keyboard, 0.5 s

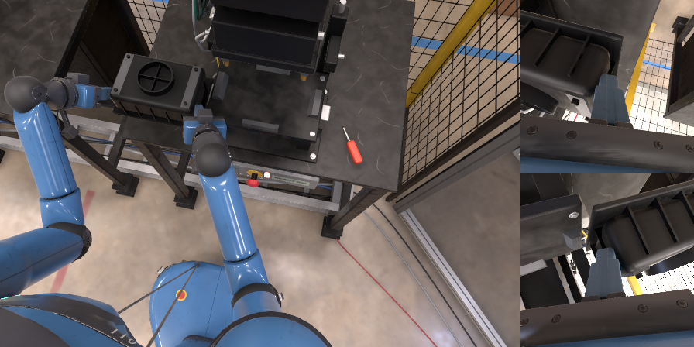R -152 838 437, -26 56 79, -96 -26 -13, 0. L -387 834 486, 36 80 48, -92 21 34, 0. Camera 1969, 0 95 31, 100 0 0

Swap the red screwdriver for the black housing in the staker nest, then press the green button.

R> d113 r5 s13 L> d113 r5 s15
